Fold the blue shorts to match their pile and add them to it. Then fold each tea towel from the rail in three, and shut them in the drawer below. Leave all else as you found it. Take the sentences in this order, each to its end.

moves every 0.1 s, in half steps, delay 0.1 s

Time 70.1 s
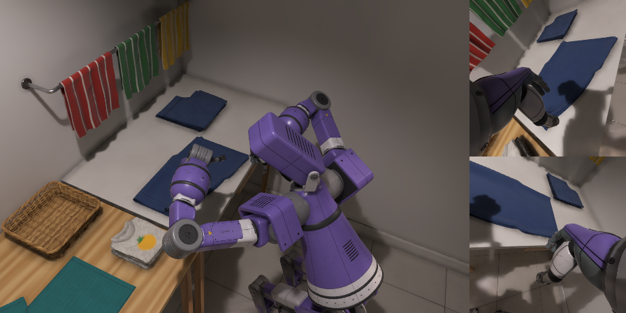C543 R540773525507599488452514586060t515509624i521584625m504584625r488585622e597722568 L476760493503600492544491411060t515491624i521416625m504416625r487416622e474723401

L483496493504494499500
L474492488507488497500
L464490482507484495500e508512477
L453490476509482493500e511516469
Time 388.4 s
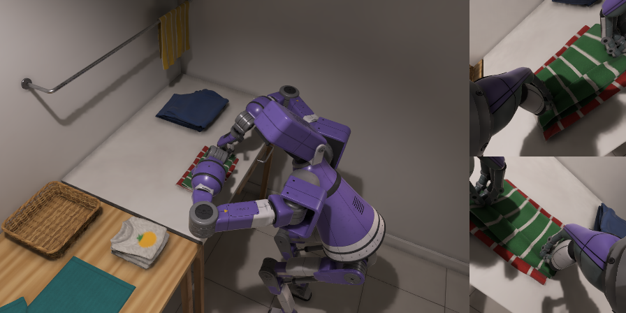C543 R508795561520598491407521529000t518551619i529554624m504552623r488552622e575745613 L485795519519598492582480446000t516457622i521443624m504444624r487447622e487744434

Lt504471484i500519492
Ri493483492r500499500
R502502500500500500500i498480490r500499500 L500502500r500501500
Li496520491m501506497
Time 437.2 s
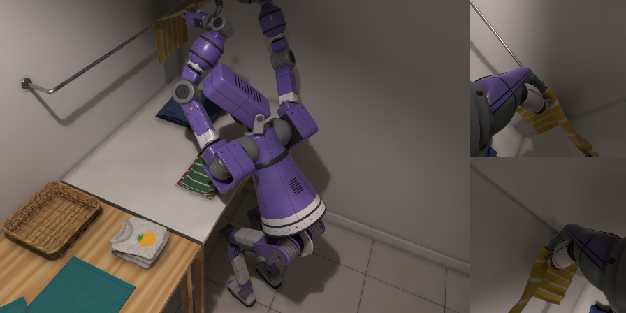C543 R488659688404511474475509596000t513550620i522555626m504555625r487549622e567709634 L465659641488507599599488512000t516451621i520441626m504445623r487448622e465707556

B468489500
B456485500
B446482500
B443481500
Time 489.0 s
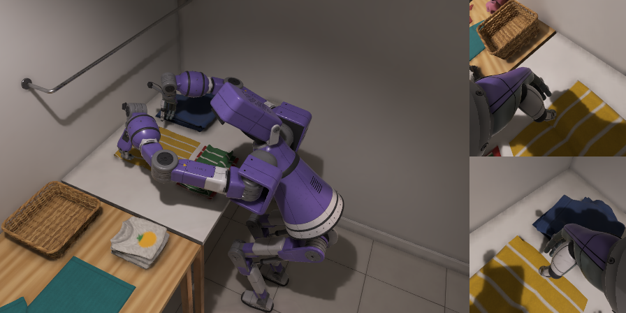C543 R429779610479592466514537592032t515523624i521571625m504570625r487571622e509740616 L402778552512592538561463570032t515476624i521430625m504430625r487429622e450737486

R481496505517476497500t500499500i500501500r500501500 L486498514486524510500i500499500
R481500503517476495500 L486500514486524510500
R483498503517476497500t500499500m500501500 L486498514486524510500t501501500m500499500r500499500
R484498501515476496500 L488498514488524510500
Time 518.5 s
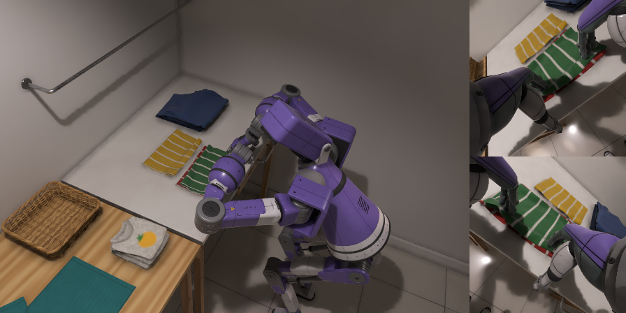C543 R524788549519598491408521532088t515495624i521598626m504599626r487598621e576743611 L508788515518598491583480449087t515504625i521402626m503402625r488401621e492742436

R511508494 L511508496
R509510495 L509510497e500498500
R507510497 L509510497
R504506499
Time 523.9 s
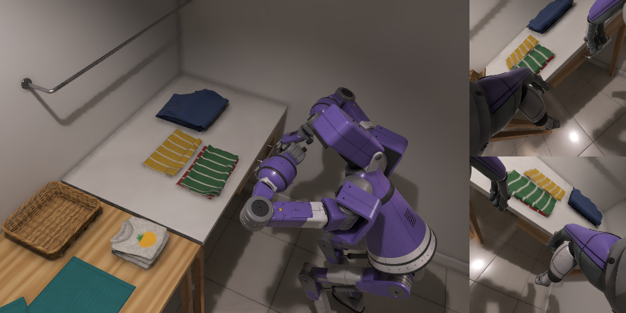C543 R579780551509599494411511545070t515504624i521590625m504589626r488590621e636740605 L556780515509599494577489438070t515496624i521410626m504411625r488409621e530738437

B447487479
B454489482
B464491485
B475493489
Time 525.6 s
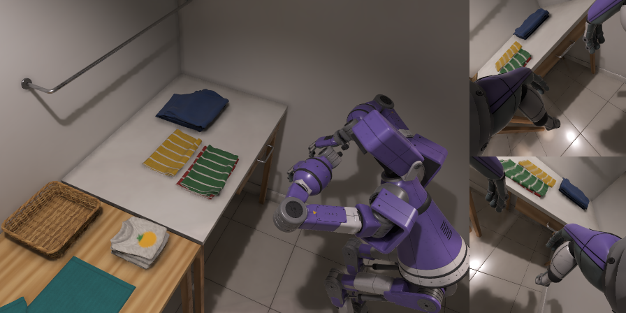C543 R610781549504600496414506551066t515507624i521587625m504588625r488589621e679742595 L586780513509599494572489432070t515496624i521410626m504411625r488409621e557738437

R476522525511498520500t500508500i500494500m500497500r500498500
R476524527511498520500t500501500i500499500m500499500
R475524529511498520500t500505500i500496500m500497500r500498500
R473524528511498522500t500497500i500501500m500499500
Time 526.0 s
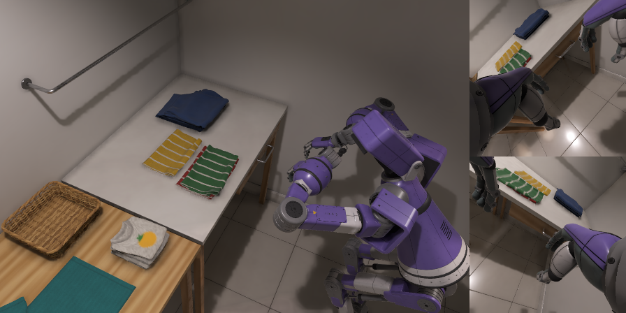C543 R604786554491600503414490550059t515511625i521584625m504586625r488587621e682747596 L586780513509599494572489432070t515496624i521410626m504411625r488409621e557738437

R473524528511500522500t500499500i500499500m500498500r500497500
R473524528511500520500
R473524528511498520500t500501500i500499500m500498500r500497500e516522500
R473524528511498522500t500504500i500498500m500499500e516524499
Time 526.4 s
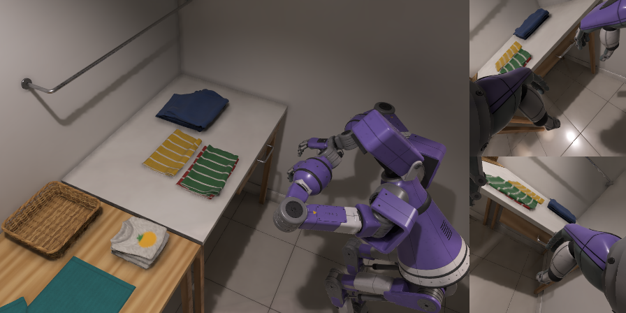C543 R597791561476596511416473548058t515510625i521583625m504584625r488584621e686753596 L586780513509599494572489432070t515496624i521410626m504411625r488409621e557738437

R474524526511498522500t500501500m500498500r500498500e514526498
R473526528511498520500t500503500i500497500
R473526528513498520500t501509499i500494499m500496499r500498500
R473524528513498522500t500501500i500499500m500499500
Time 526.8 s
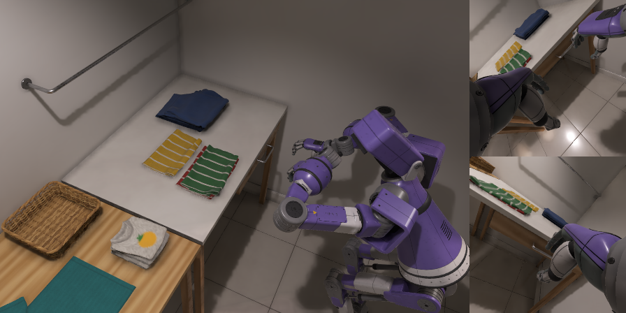C543 R591796567462591518421458544053t515513625i521580625m504582625r488582621e688759596 L586780513509599494572489432070t515496624i521410626m504411625r488409621e557738437

R473524528511498522500t500505499i500497500m500497500r500498500
R473526528511498522500t499497500i500501500m500499500
R473526528511498520500t500499500i500499500m500498500r500498500
R471526528511498520500
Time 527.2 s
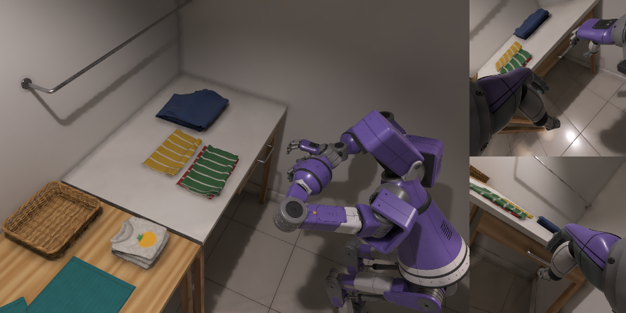C543 R585801573448582525428442538047t515517624i521578625m504579625r488580621e690766595 L586780513509599494572489432070t515496624i521410626m504411625r488409621e557738437

R471526528511498522500t500501500i500499500m500498500r500498500e495530491
R473526528511498522500t500504500i500498500m500499500e493524493
R473526528511498520500t500501500m500498500r500498500e493530491
R474524526511498520500t500503500i500498500e492534489
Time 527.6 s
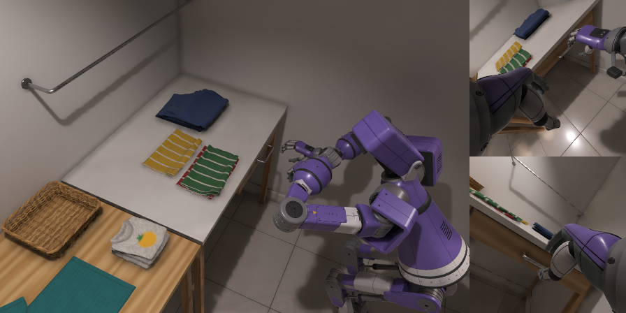C543 R579805579437572530436431533045t515517624i521577625m504578625r488578621e689770593 L586780513509599494572489432070t515496624i521410626m504411625r488409621e557738437

R474526526511498520500t500509499i500495500m500497500r500498500e488532488
R478522525509498518500t500501500i501500500m499500500
R481520519508498515500t500505500i500497500m500498500r500498500
R486514514506500511500t500496500i500501500m500499500
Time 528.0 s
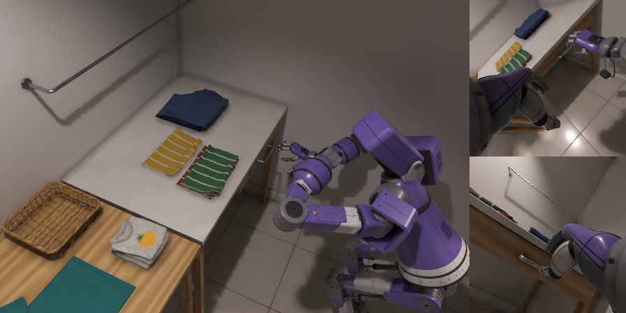C543 R573810584428561534445420526036t515523624i521573625m504575625r488576621e687776591 L586780513509599494572489432070t515496624i521410626m504411625r488409621e557738437

R491510509505500507500t500497500
R495504507
hold
hold
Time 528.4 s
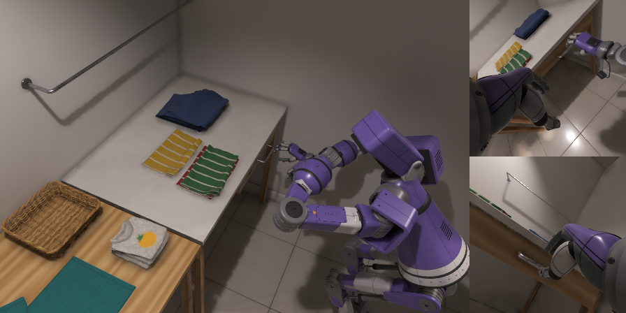C543 R571812587424555536450416523039t515520624i521574625m504574625r488575621e685779590 L586780513509599494572489432070t515496624i521410626m504411625r488409621e557738437

hold
R498500500
R495504503500500502500
R491506505
R491506503
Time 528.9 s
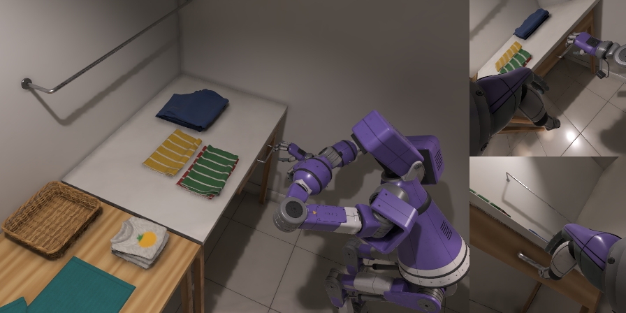C543 R570813587424554535451416523040t515520624i521574625m504574625r488575621e685780589 L586780513509599494572489432070t515496624i521410626m504411625r488409621e557738437

R491506505
R491506505
R491506505
R491506505
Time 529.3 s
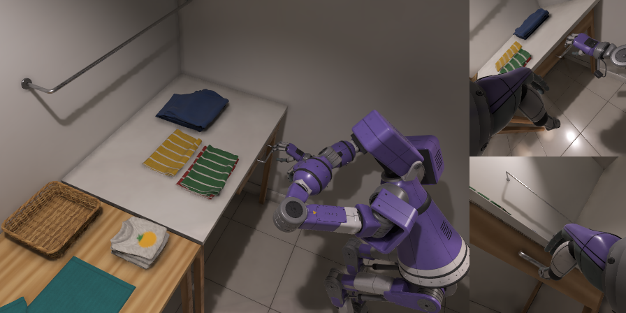C543 R568814588424554535451416523040t515520624i521574625m504574625r488575621e683781589 L586780513509599494572489432070t515496624i521410626m504411625r488409621e557738437

R491506503
R491506503
R491508505
R491508505
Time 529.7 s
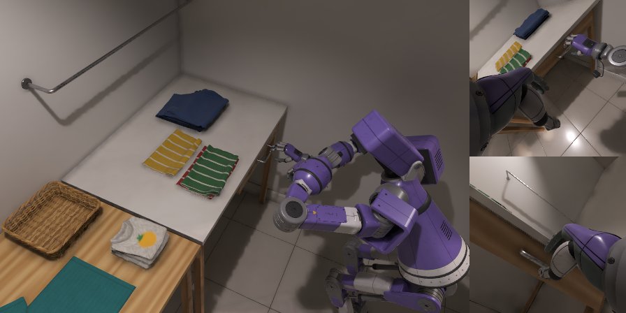C543 R566815589424554535451416523040t515520624i521574625m504574625r488575621e681782588 L586780513509599494572489432070t515496624i521410626m504411625r488409621e557738437

R491506505t500504500i500498500m500499500
R491506505t500500501i500499500
R491506505
R491506505i500501500
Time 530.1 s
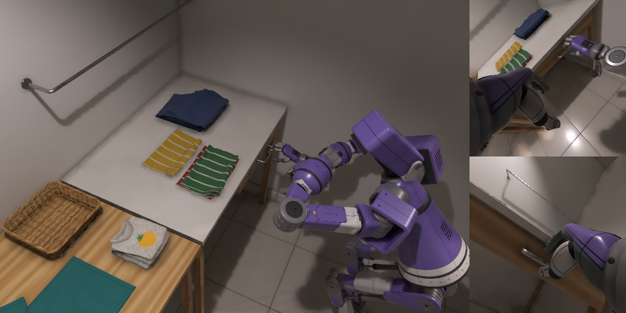C543 R564817590424554535451416523037t515521625i521573625m504574625r488575621e680782587 L586780513509599494572489432070t515496624i521410626m504411625r488409621e557738437

R491506503
R491506503
R491506505
R491506505t500501499i500499500r500499500e486498498
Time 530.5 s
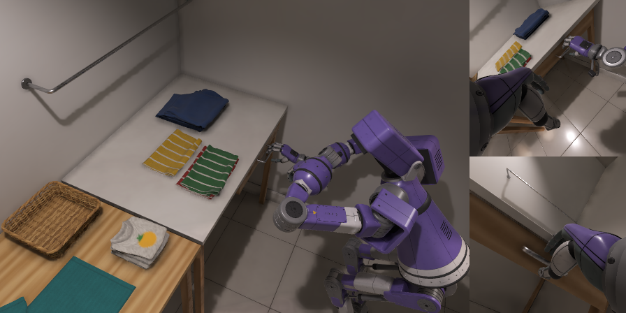C543 R562818591424554535451416523039t515520625i521574625m504573625r488575621e678783587 L586780513509599494572489432070t515496624i521410626m504411625r488409621e557738437

R491508505
R489506504
R489506504
R491504503
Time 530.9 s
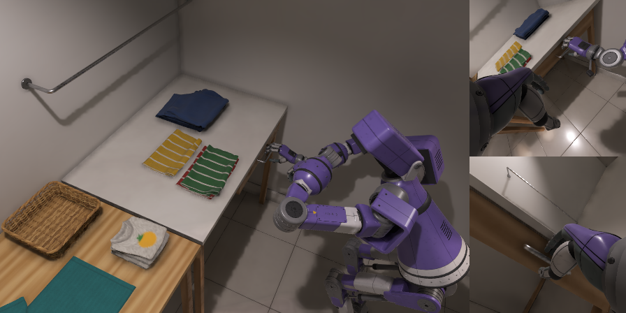C543 R560819592424554535451416523038t515521624i521573625m504573625r488574621e675784586 L586780513509599494572489432070t515496624i521410626m504411625r488409621e557738437

hold
R500502500
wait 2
Rt500502500i500498500m500498500r500498500
Rt500504500m500499500
Rt501512498i500494499m500497499
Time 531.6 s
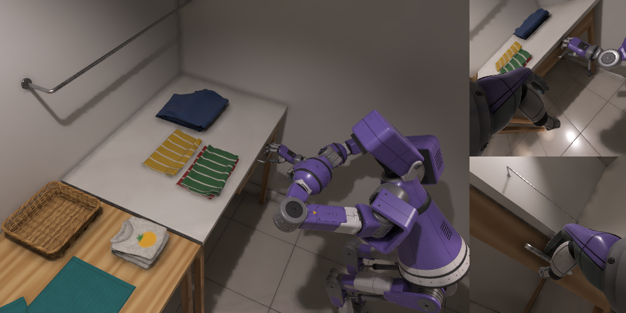C543 R560820592424554535451416523036t515522624i521572625m504572625r488573621e675784585 L586780513509599494572489432070t515496624i521410626m504411625r488409621e557738437

R500500502t500501500i500499500m500499500
Rt500507499i500496500m500497500r500497500
Rt499497501i500500501m500499501r500498500
Rt500502500i500498500r500498500
Rt501510498i500494499m500497499
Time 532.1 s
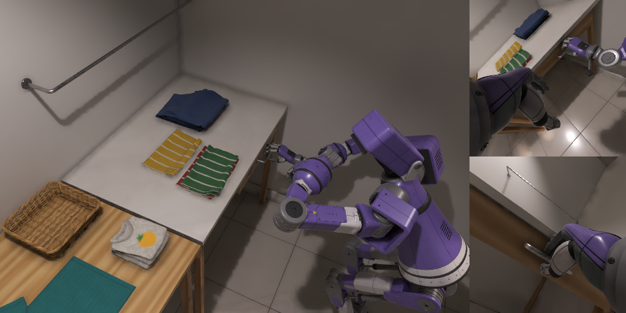C543 R560820592424554535451416523025t515529623i521568625m504570625r488570621e675784585 L586780513509599494572489432070t515496624i521410626m504411625r488409621e557738437

Rt500500501i500498500m500497500r499498500
Rt500499501m500499500r499497500
Rt500503499i500497499m500497499r500495500
Rt500499500i500499500m500496500
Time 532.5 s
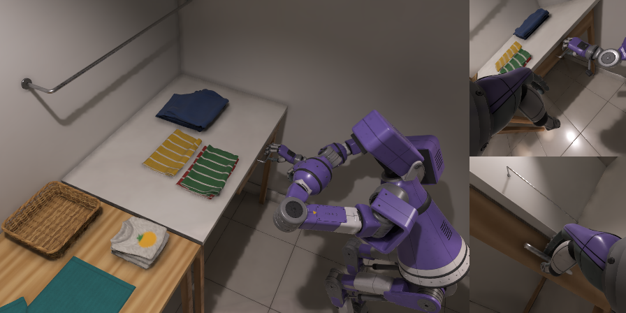C543 R560820592424554535451416523021t515530624i521565625m504567625r487567621e675784585 L586780513509599494572489432070t515496624i521410626m504411625r488409621e557738437

Rt500505499i500497500m500498500
Rt499497501i500501501m500500501
Rt500502500i500499500m500499500r500498500
R498500500500502500500t501511497i500493498m500496499
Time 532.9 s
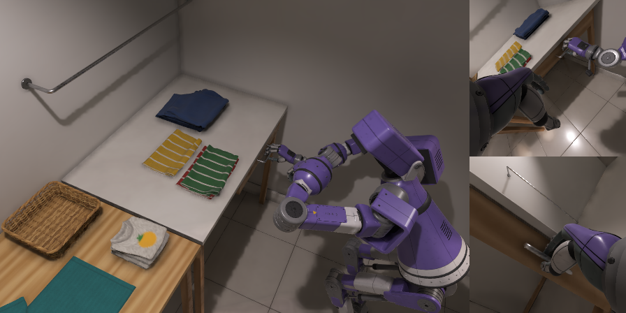C543 R560820592424554535451416523017t515532624i521563625m504565625r488564621e675784585 L586780513509599494572489432070t515496624i521410626m504411625r488409621e557738437

Rt500499500i500499500m500499500
Rt501507498i500495499m500498499r500497500
R500500500t501509497i500495498m500498499r500496500
Rt502520492i500489496m500494498
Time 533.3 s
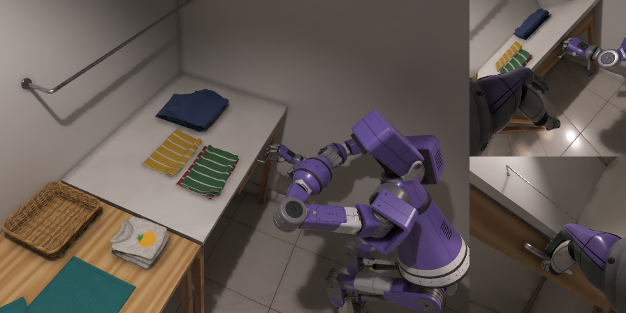C543 R559820592424554536451416524007t516538622i521558624m504562624r488561621e675784585 L586780513509599494572489432070t515496624i521410626m504411625r488409621e557738437

Rt503526488i499486494m500493497r500496499
Rt503524489r500495498
Ri499486494m500495498
Rt502520491i500487495r501495498
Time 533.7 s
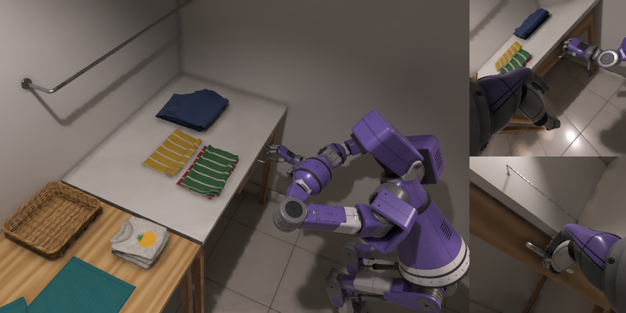C543 R559821592424555536451416523001t516541622i521556623m504558623r487559621e674784585 L586780513509599494572489432070t515496624i521410626m504411625r488409621e557738437

Rt503522490i500486495m501495499
Rt503524488i499485494m501494498
Rt503526487i499484493m500493498
Rt503526487i499484493r500495498
Ri499484493m500494498
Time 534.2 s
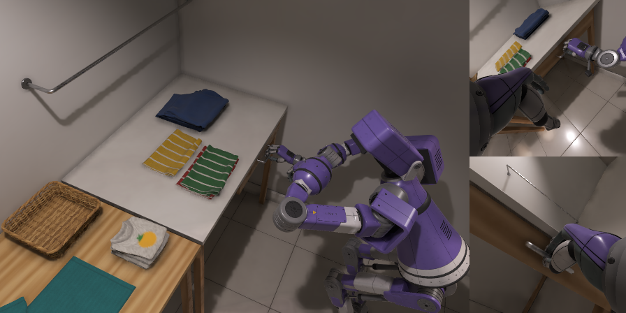C543 R559821592424555536451416524000t516543622i521554623m504555623r488559621e674784585 L586780513509599494572489432070t515496624i521410626m504411625r488409621e557738437

Rt503526487i499484493
Ri500483493
hold
Rt504526486m500495498r501496499
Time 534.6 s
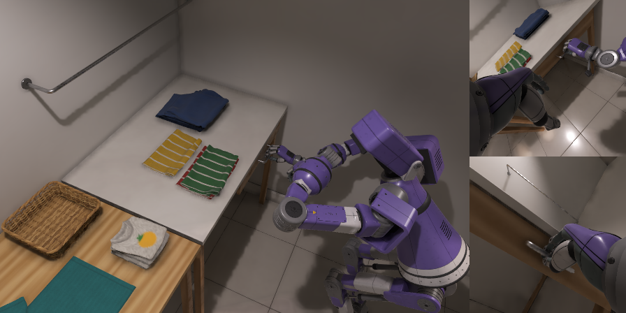C543 R559821592424555536450416524000t515544622i522553624m504553623r487558620e674784585 L586780513509599494572489432070t515496624i521410626m504411625r488409621e557738437

hold
hold
Rt504527486i498482492r500495498
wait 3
R506490499t504528485m501494498r501497499
R510490498
R515490494
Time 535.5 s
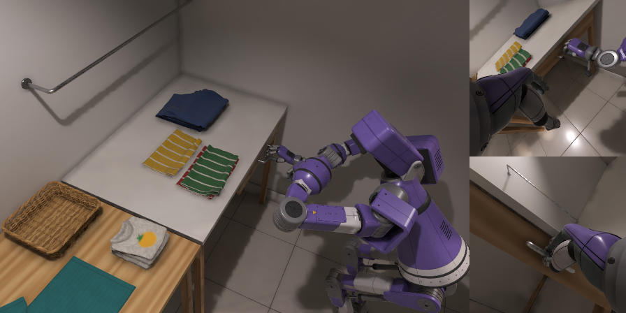C543 R559821592424555536450416524000t515544622i521553624m504552623r488557621e674784585 L586780513509599494572489432070t515496624i521410626m504411625r488409621e557738437

R517490493
R520490491
R522490491
R526490490
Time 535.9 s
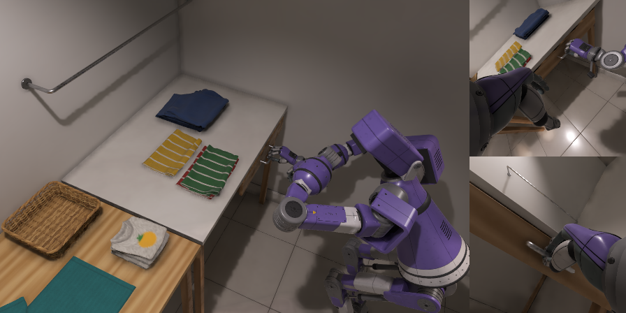C543 R562821591424555536451416524000t515544622i521553624m505552624r488557621e677785586 L586780513509599494572489432070t515496624i521410626m504411625r488409621e557738437

R528490488
R530490487
R533490485
R535490485
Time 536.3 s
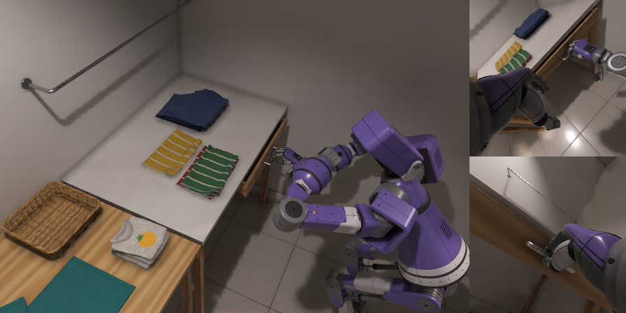C543 R568821588425555536450416524000t515544622i521553624m505552624r488557621e682785586 L586780513509599494572489432070t515496624i521410626m504411625r488409621e557738437

R535490485
R535490485
R535490483
R535490483
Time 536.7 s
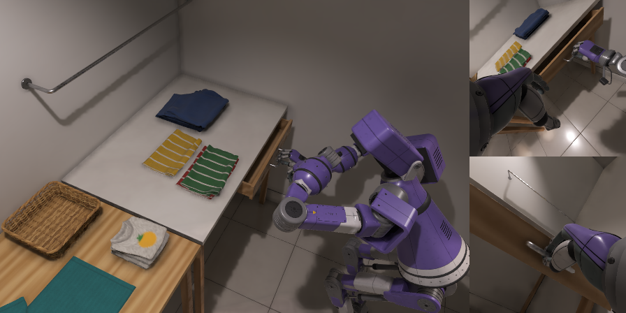C543 R575821585425555536451416524000t515544622i521553624m505552624r488557621e688785587 L586780513509599494572489432070t515496624i521410626m504411625r488409621e557738437

R537490484
R537490484
R535490483
R535490485
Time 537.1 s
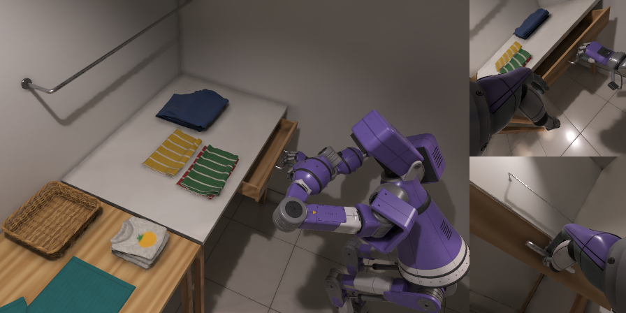C543 R581821582425555536450416524000t515544622i521553624m505551624r488557621e692785587 L586780513509599494572489432070t515496624i521410626m504411625r488409621e557738437

R535490483
R535490483
R535490483
R535490483
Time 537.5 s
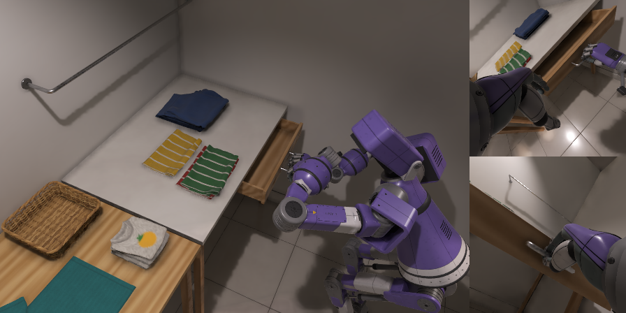C543 R589821579425555536450416524000t515544622i521553624m505551624r488557621e698785587 L586780513509599494572489432070t515496624i521410626m504411625r488409621e557738437

R533490485
R528490486
R524490490
R520490491
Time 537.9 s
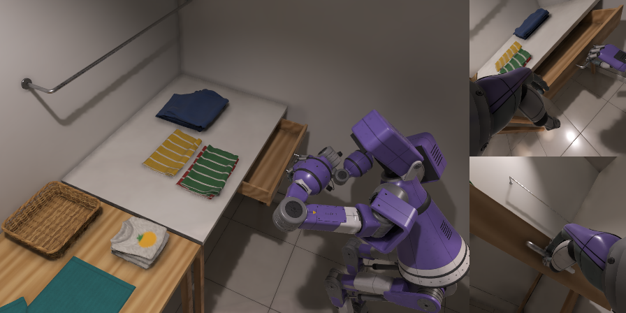C543 R594821576425555536451416524000t515543622i521553624m505551623r488557621e702784587 L586780513509599494572489432070t515496624i521410626m504411625r488409621e557738437

R515490492
R511490496
hold
hold
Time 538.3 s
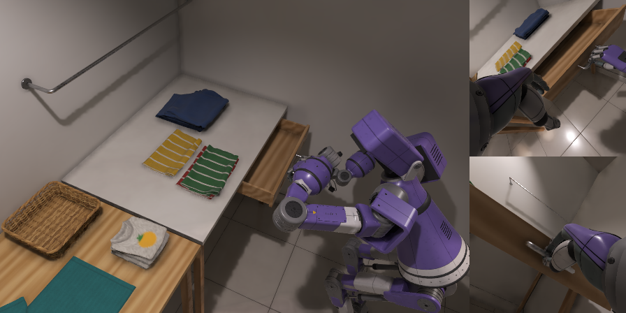C543 R595821575425555536451416524000t515544622i521553624m505551623r488557621e703784587 L586780513509599494572489432070t515496624i521410626m504411625r488409621e557738437

hold
R507490497
R511490496
R513490494
R513490494
R515490492
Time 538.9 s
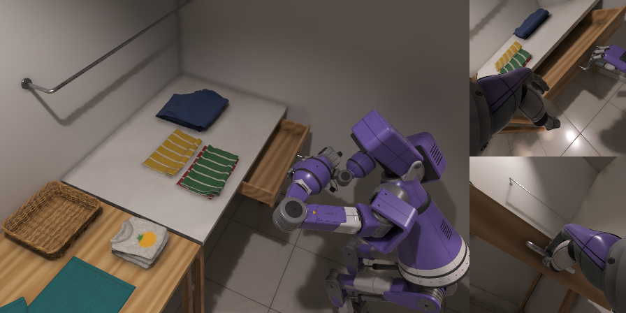C543 R597821575425555536451416524000t515543622i521553624m505551623r488557621e705784587 L586780513509599494572489432070t515496624i521410626m504411625r488409621e557738437

R515490492
R515490492
R513490494
R513490494
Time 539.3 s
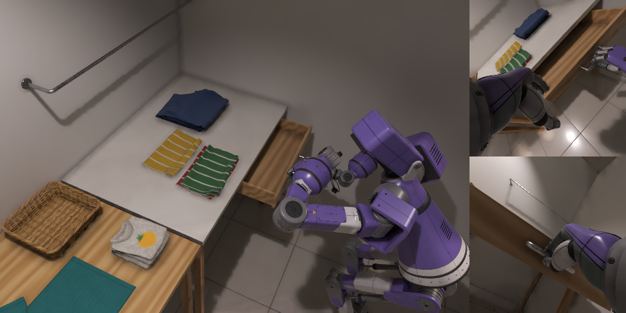C543 R599821574425555536451416524000t515543622i521553624m505551623r488557621e706784587 L586780513509599494572489432070t515496624i521410626m504411625r488409621e557738437

R513490492
R515490492
R515490492
R515490492
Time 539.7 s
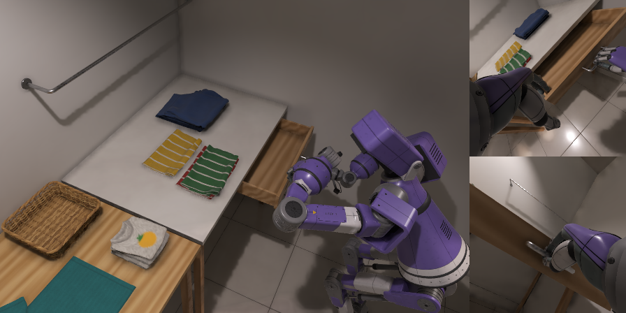C543 R601821573425555536450416524000t515543622i521553624m505551623r488557621e708784586 L586780513509599494572489432070t515496624i521410626m504411625r488409621e557738437

R515490492
R513490492
R513490494
R513490492
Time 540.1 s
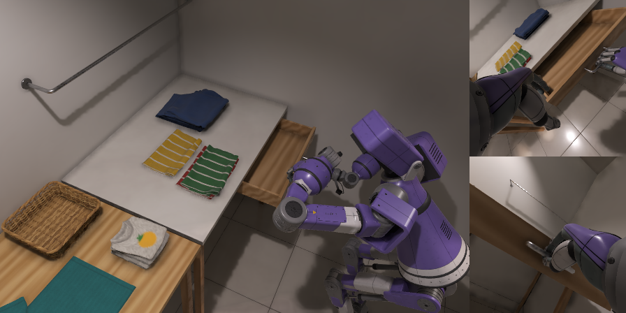C543 R604821571425555536450416524000t515544622i521553624m505551623r488557621e710783586 L586780513509599494572489432070t515496624i521410626m504411625r488409621e557738437

R515490492
R515490492
R513490492
R513490492
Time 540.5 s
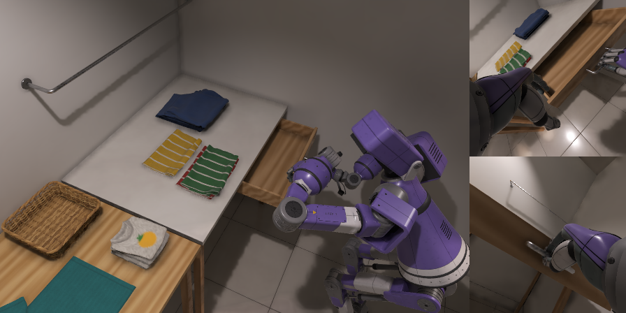C543 R606821571425555536451416524000t515543622i521553624m505551623r488557621e711783586 L586780513509599494572489432070t515496624i521410626m504411625r488409621e557738437

R513490492
R515490492
R515490492
R513490492e503490505
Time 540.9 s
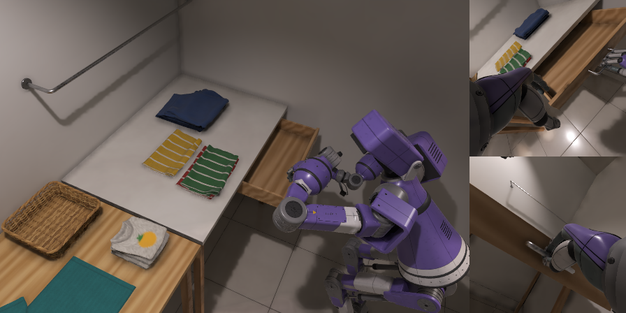C543 R608821569425555536450416524000t515543622i521553624m505551623r488557621e713783586 L586780513509599494572489432070t515496624i521410626m504411625r488409621e557738437

R513490492
R513490492
R515490492
R515490492
